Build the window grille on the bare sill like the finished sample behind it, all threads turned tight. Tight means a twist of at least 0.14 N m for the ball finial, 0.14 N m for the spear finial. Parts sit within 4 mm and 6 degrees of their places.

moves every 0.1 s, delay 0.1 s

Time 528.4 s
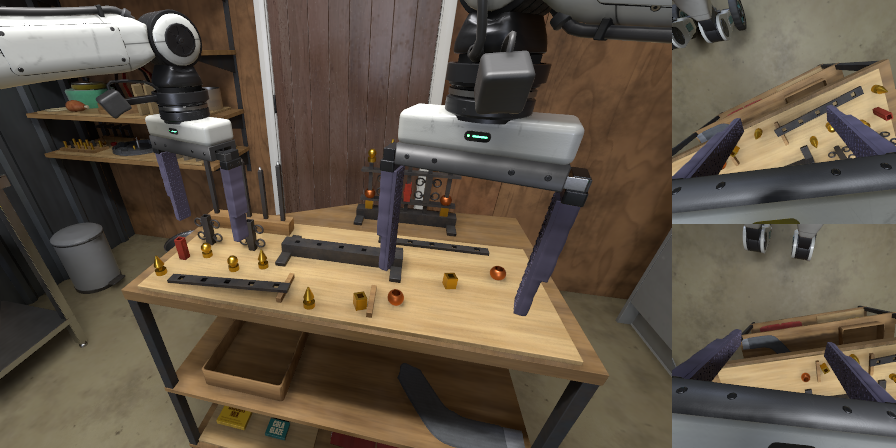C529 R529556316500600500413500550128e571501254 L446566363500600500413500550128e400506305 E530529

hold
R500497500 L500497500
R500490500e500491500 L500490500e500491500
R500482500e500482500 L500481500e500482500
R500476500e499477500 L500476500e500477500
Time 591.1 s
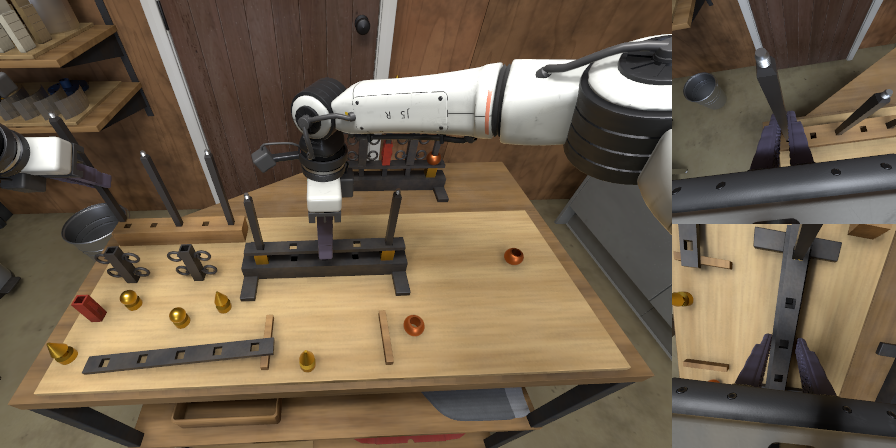C546 R494614344499600500495500600038e556528305 L387593367497577564600500504012e368537252 E497546

R500484500 L512491490
R501468500500500500524 L524481480
R505459499501502500500 L533473473
R510458499501504501500 L537473470
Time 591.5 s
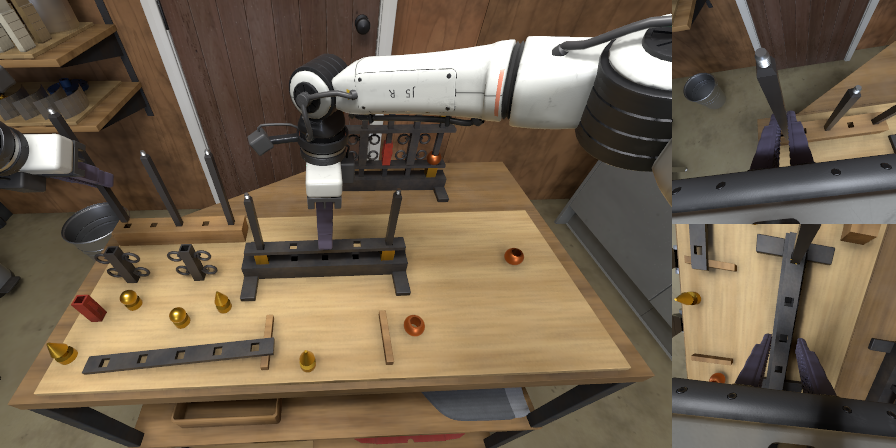C546 R494605344499600500495500600038e557525305 L394588362497576564600500505012e367537250 E497546

R520458500501508502500 L539473470
R531460500501512503500 L541475471e500491499
R537463500502514503500 L544478474e504489508
R541466500502515503500 L548483477e507490516
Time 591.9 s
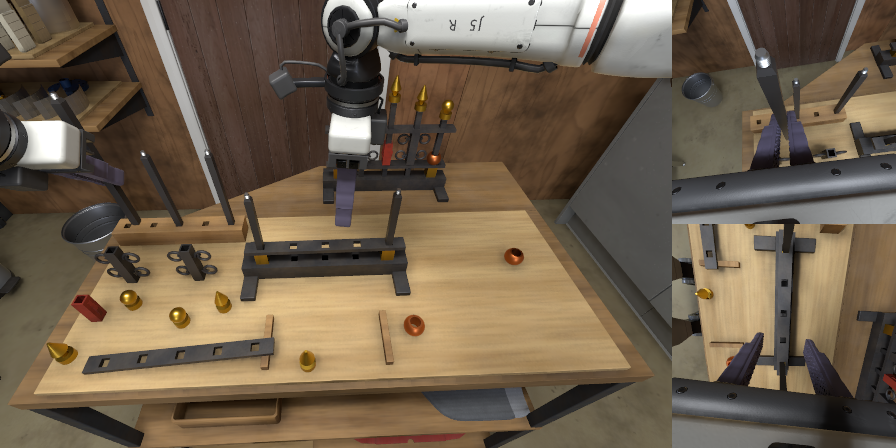C546 R504587344496600503509497600062e567515302 L411577349497576564600500505012e366534247 E497546

R544471499502516504500e544482481 L552489481e510490525
R548477499502517504500 L554493484e516488531
R551485500502516503500 L555497487
R553491500502516503500 L555498489
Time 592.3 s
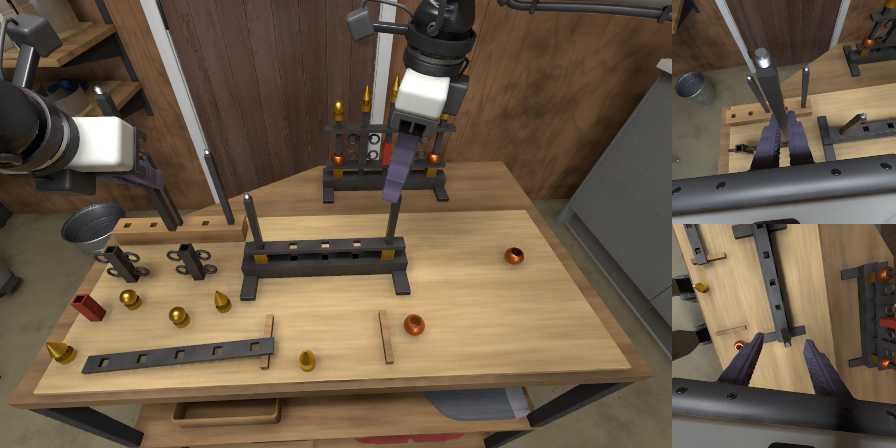C546 R526574344491599509536494593062e592507292 L436573341497577564600500505012e373527261 E497546

R554496500502516503500 L555500490
R554499500502516503500 L555500490
R553502500502515503500 L556503494e542490540
R553505500502516504500 L555506500e545492537
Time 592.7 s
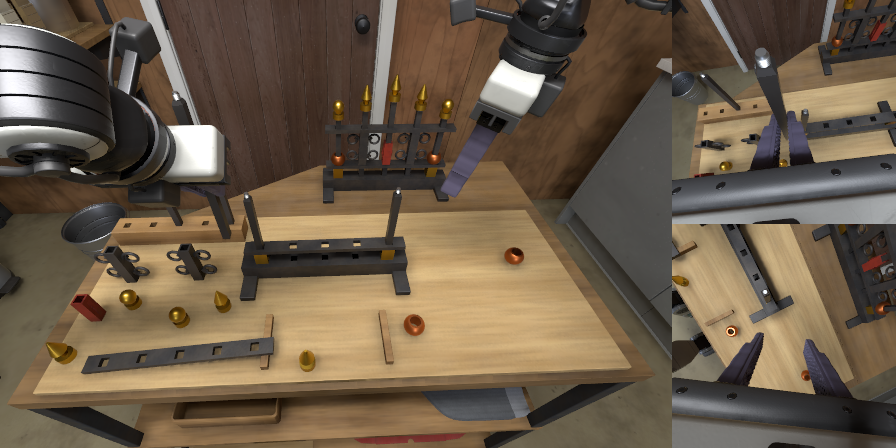C546 R550574344489598515557494582062e610510280 L461573337497577564600500505012e389524279 E497546

R552512500503517504500 L553509507e549498534
R548520500503517503500 L552512513e548502529
R542530500502517503500 L550515518
R537537500502517503500 L545518520501501499500
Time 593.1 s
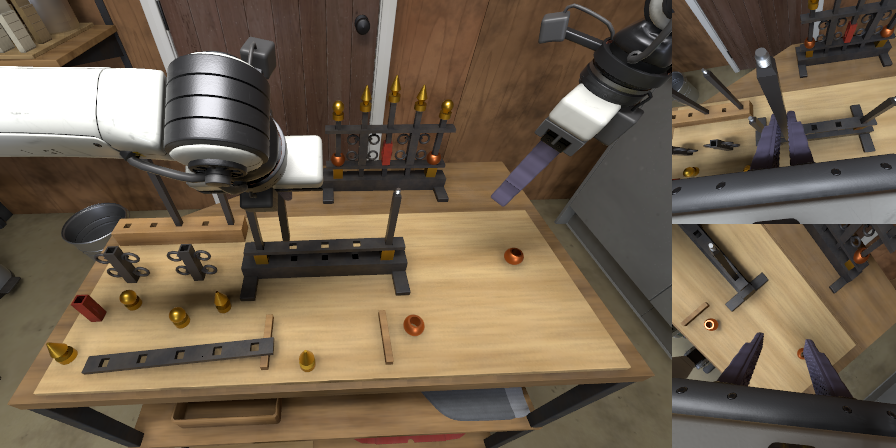C546 R569580345487597522575495566062e621516271 L481578341496577564600501505012e405523290 E497546

R533542501503516503500 L533519516
R530544500503515503500e513517482 L520518510
R528545500502515504500 L508512504
R527544500502515504500
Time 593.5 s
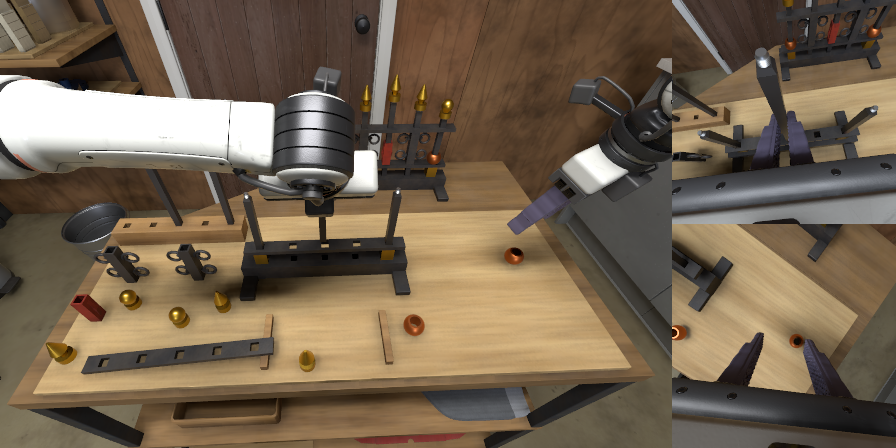C546 R583599345488595528588497547062e628525262 L493586347497576564600500504012e420528296 E497546

R524537500502513503500
R518527500502510502500
R509514500
R503504500
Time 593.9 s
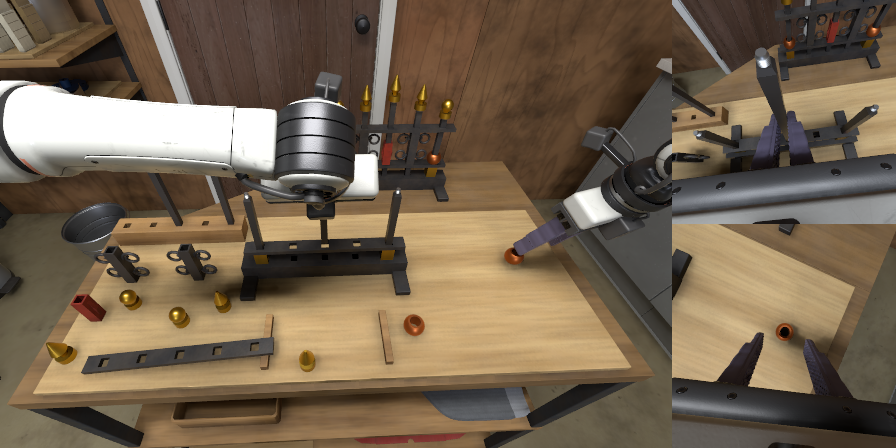C546 R592613345489594532595500530062e631531258 L493586347498576564600500504012e420529296 E497546

hold
L500499500
hold
L500502500500499500500
L500504500499499500500
L500505500
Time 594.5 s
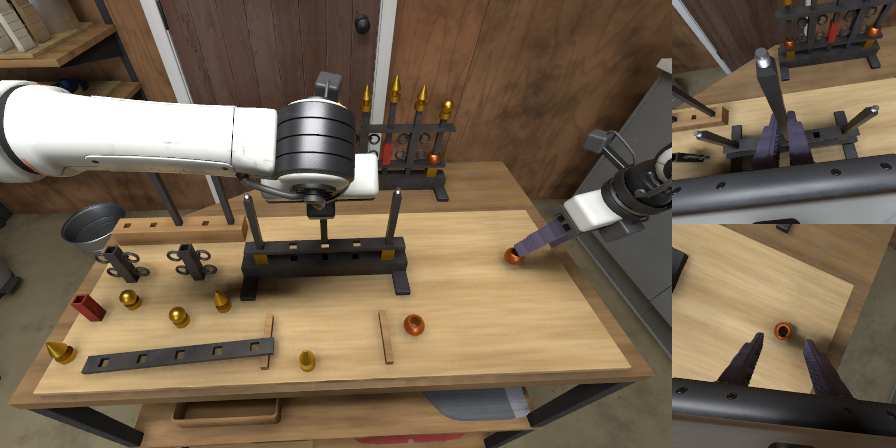C546 R592613345490594532595500530062e631531258 L493587347497576564600500505012e420529296 E497546

L500505500
L500505500
L500505499
L500505499
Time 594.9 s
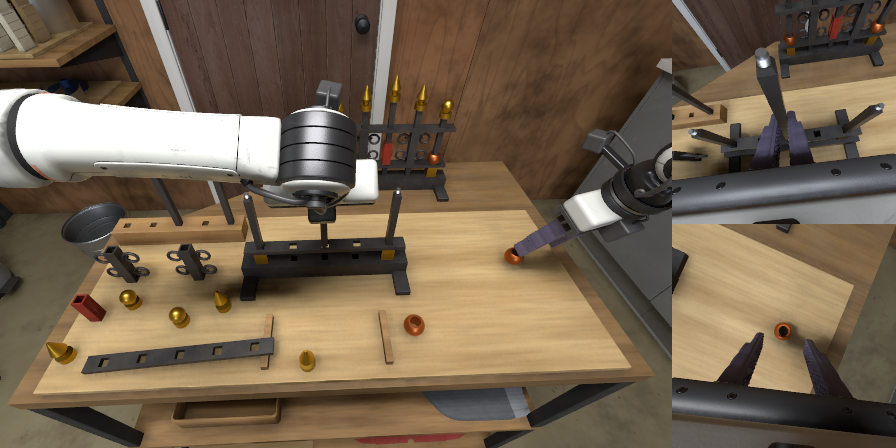C546 R592613345490594532595500530062e631531258 L493589347497577564600500505012e421530297 E497546

L500505500
L500505500
L500504500
L500504500
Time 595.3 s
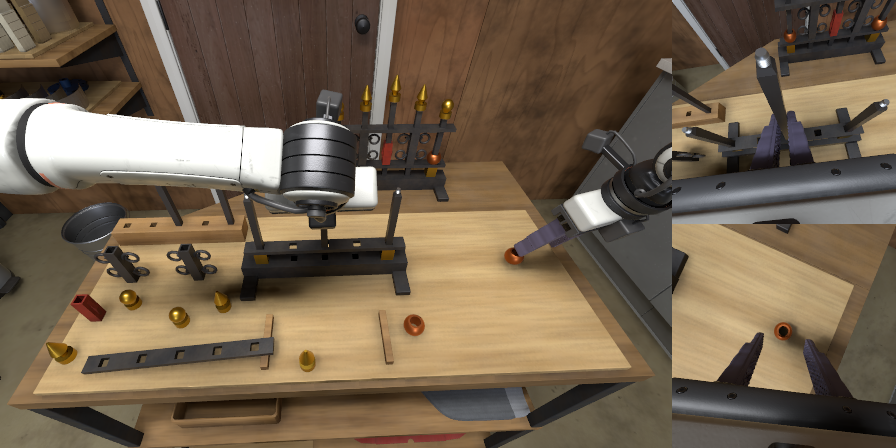C546 R592613345490594532595500530062e631531258 L493592347497577564600500505012e421532297 E497546

L500504500
L500505499
L500505499
L500505500
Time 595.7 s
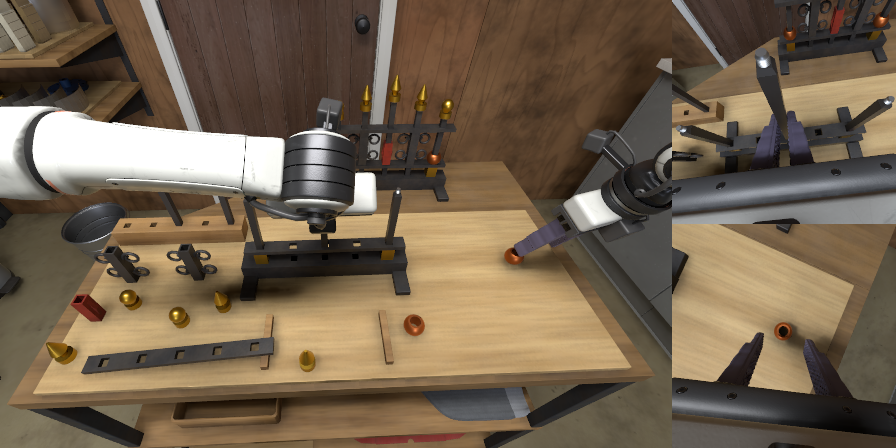C546 R592613345490594532595500530062e631531258 L493594347497577564600500505012e421533297 E497546

L500505500
L500505500
L500504500
L500504500
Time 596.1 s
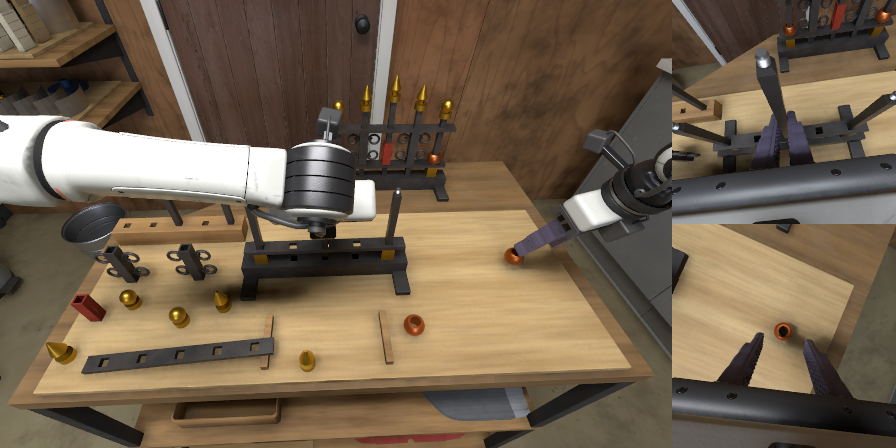C546 R592613345490594532595500530062e631531258 L493596347497577564600500505012e421534297 E497546

L500505499
L500505499
L500505500
L500505500
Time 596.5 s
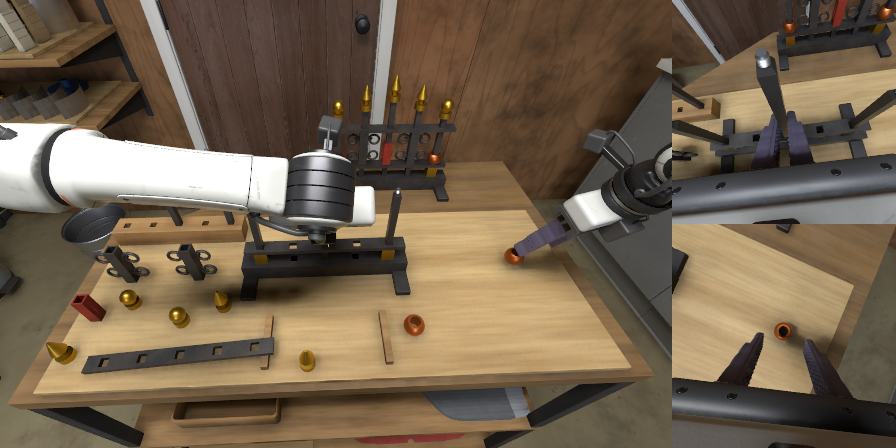C546 R592613345490594532595500530062e631531258 L493599347497577564600500505012e421536297 E497546

L500505500
L500504500
L500504500e502500501
L500505500e503498500
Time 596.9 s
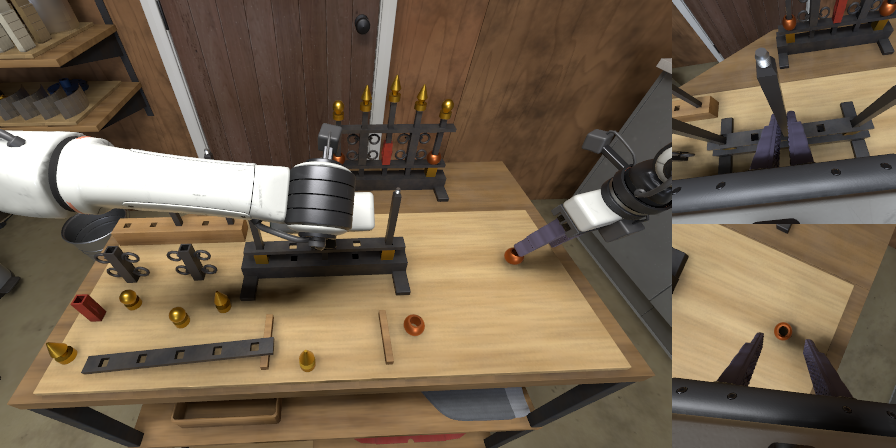C546 R592613345490594532595500530062e631531258 L493601347497577564600500505012e421537297 E497546

L500505500e502502501
L500505500e501504500
L500504500
L500505500
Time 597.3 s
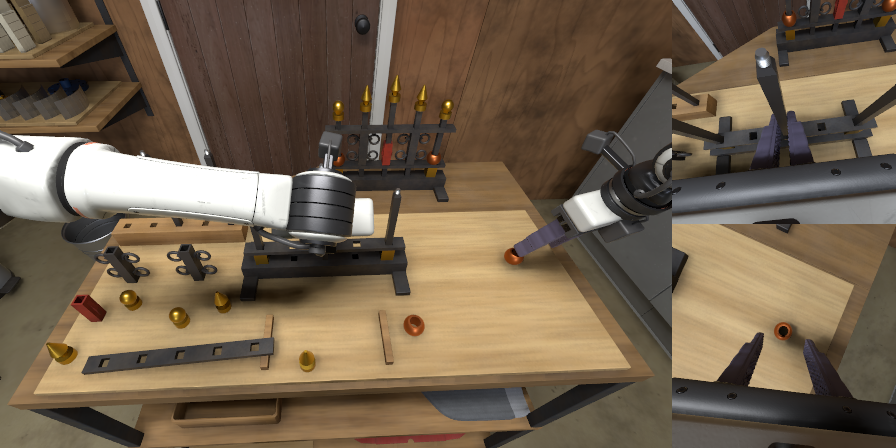C546 R592614345489594532595500530062e631531258 L493604347497577563600500505012e422538297 E497546

L500504500
L500502500
hold
hold
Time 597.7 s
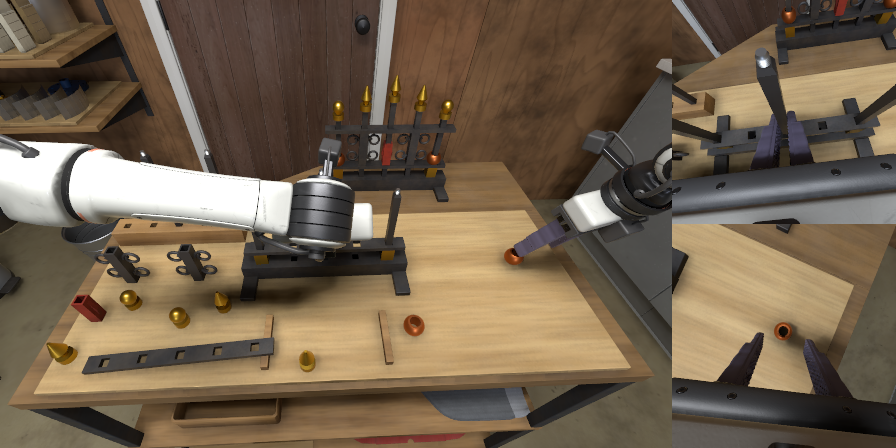C546 R592614345490594532595500530062e631531258 L493606347497577564600500505012e422539297 E497546

R498513504501501500500
R496526509e494507515
R495530511e493509517
R496526509e493506515
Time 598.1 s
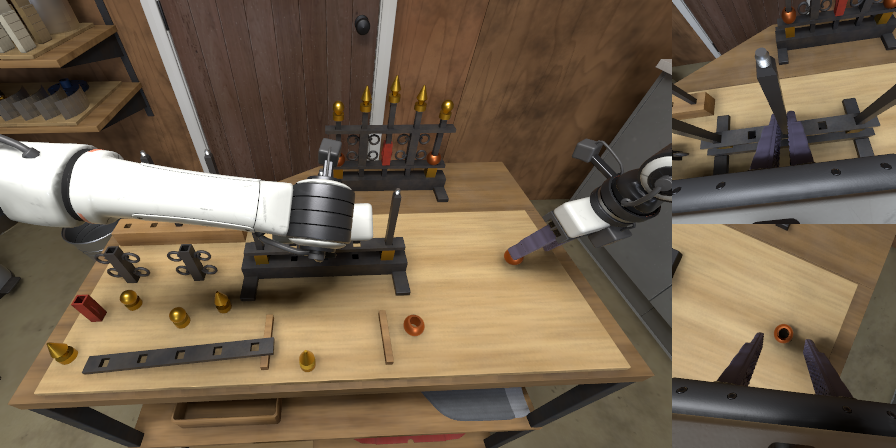C546 R591619347490594533596500530062e630532261 L493606347497577564600500505012e422539297 E497546

R498520507e494503512
R499514505e495504510
R499507503
R500502501
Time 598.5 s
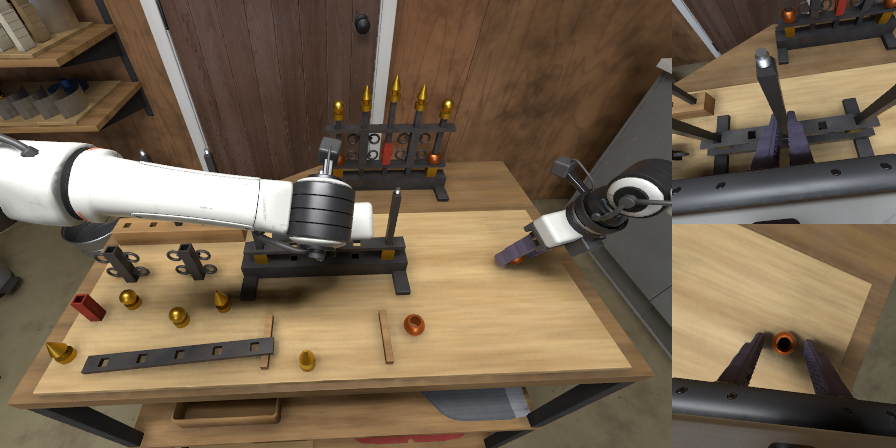C546 R590629350490594533596500530062e627535266 L493605347497577563600500505012e422538297 E497546

hold
R500500499500500500460 L500501500500500500513
R500500499500500500460
R500500500500500500460
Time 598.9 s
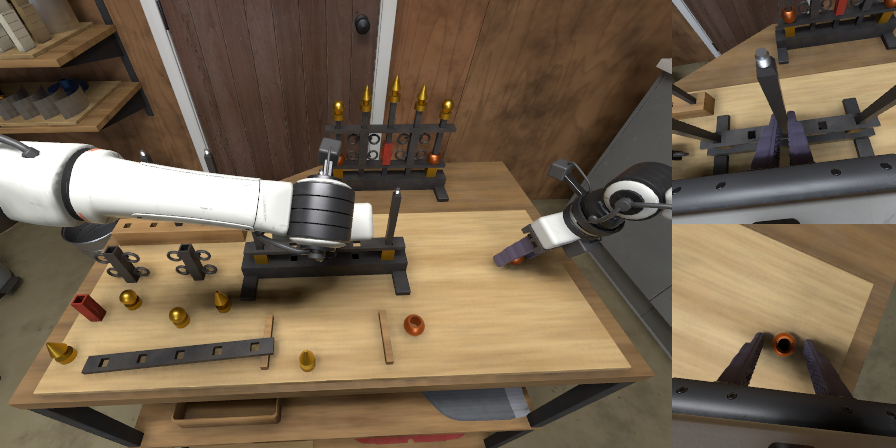C546 R590629350490594533596500530062e627535266 L493606347497577563600500505012e422539297 E497546

hold
R500500500500500500460
hold
hold
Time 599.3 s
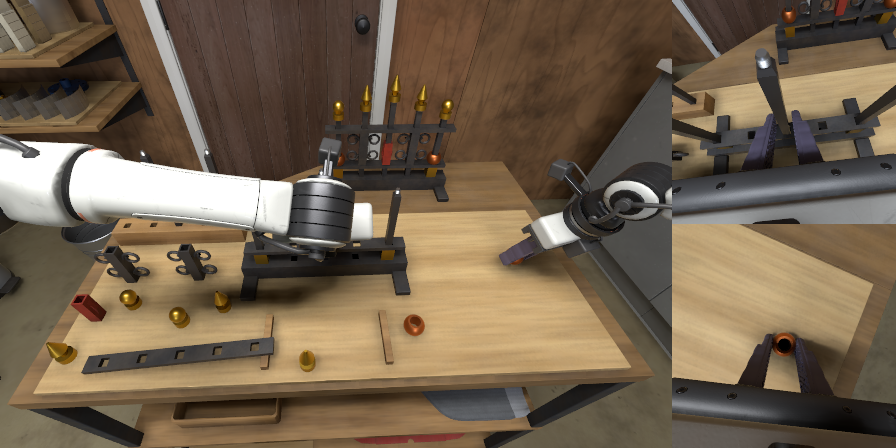C546 R590629350490594533596500530034e627535266 L493606347497577564600500505025e422539297 E497546

hold
hold
hold
R500483500 L501488490
R499467500 L500476480500500500521
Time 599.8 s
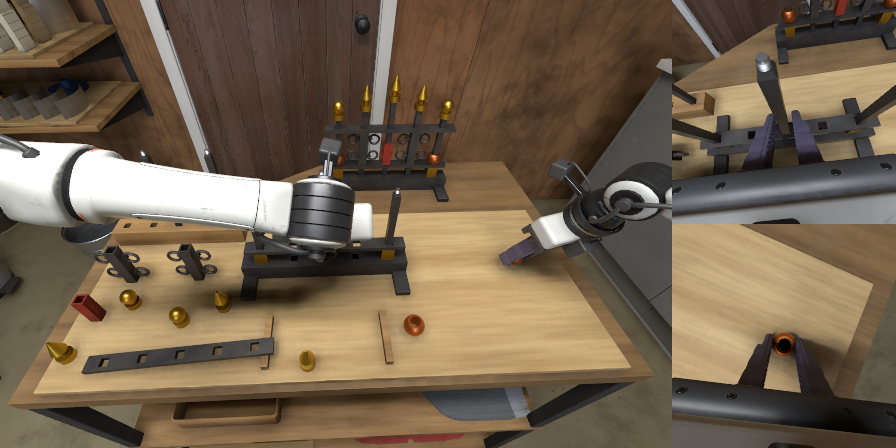C546 R590629350490594533596500530034e627535266 L493606347497577564600500505025e422539297 E497546

R497457500 L493470474499500500500
R493455500500499500500 L484474474497500500500
R483457500499496500500 L469487480494500500500
R471461498499493500500 L454499485491499500500e457493483
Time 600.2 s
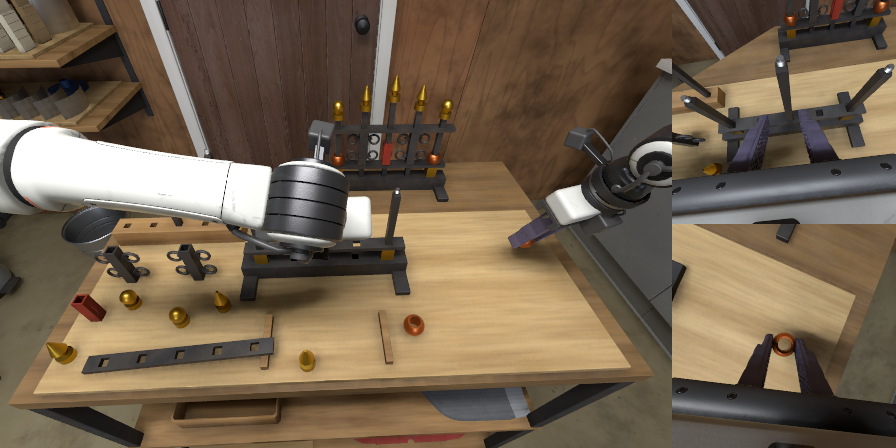C546 R588610350489594533595500531034e629530263 L489594336498579561600500504046e413532295 E497546

R459466498500491499500 L447505489489499500500
R453470498500489500500e488484517 L446506490489500500500
R451474497500489500500e486482518 L447508491489500500500
R450474497500489500500 L447508491489500500500
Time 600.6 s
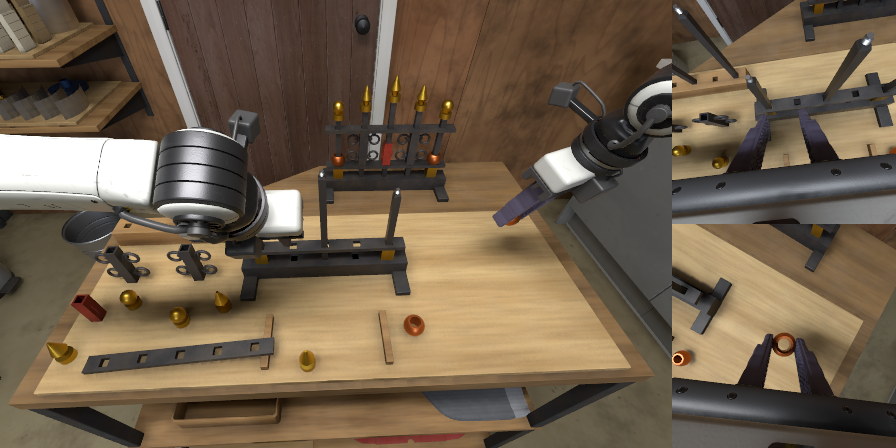C546 R570596349485594531590500544034e624523269 L466596331498587549600500505046e392532283 E497546

R449474497500489500500 L448507490490500500500
R449474497500488501500 L448507490490500500500
R450474497500488501500 L447507491489500500500
R450474497500489501500 L447506491489500500500e474500465
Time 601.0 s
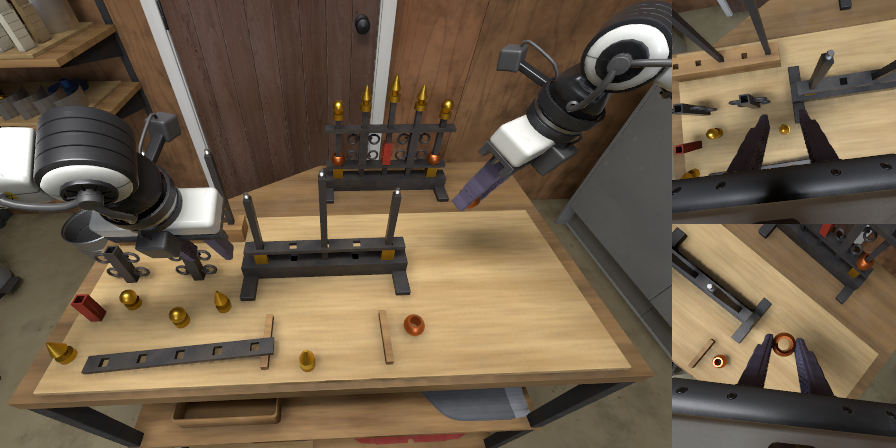C546 R548585348480594528581500559034e615517279 L443599327498594535600500505046e376534267 E497546

R450474497500489500500 L447506490490500500500e480500468
R453476497500489500500 L447507490490500500500e485501472
R464488498500492501500 L447507490489500500500
R477499499500495501500 L448505491490500500500
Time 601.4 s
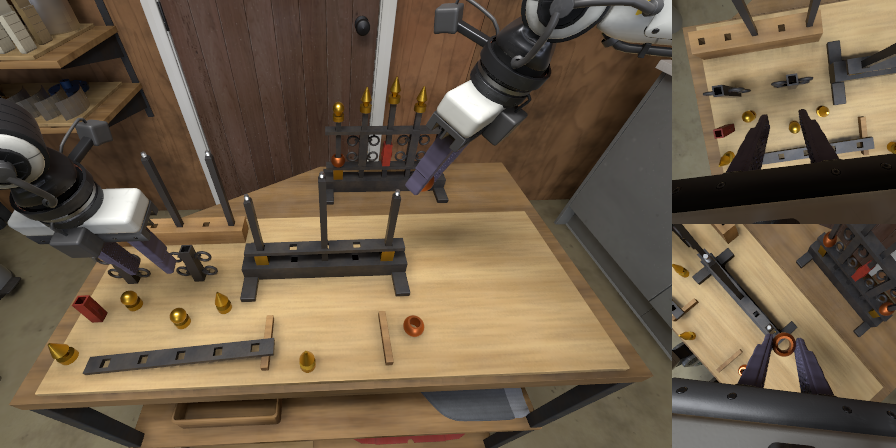C546 R529576346477594524571499570034e606513286 L423602323499598521600500504046e370535256 E497546

R489503499 L448506490490500501500
R497502500501499500500 L449506490490500501500
L458504492492500500500
L469503495494500500500
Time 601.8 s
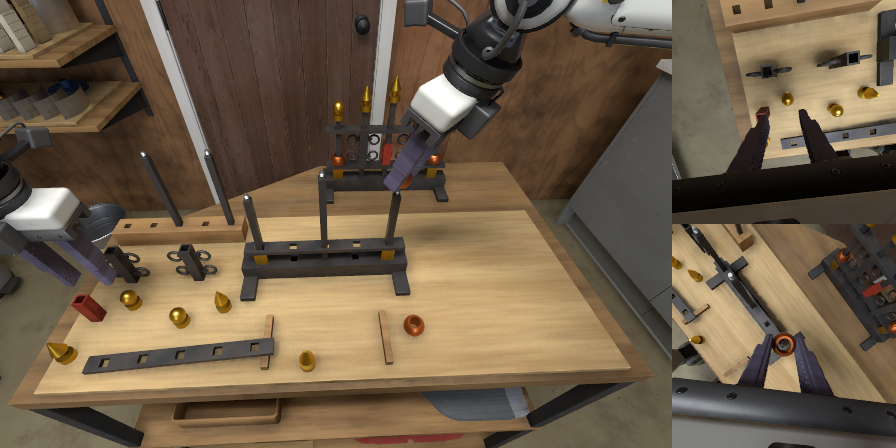C546 R523575346475594524568499574034e602512288 L400604319500600506600500504046e366536248 E497546

L483502497
L494501499499500501500
hold
hold
